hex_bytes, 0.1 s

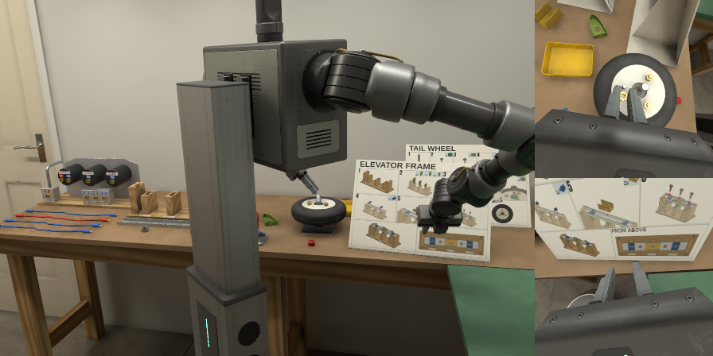R 452 528 1257, 8 71 70, 99 0 -11, 30. L 149 508 1641, 60 77 -22, -35 0 -94, 13. Base. Camera 1444, -1 27 96, 100 5 0

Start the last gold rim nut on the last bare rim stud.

800800800800800800B92800800800800800800FF8800800800
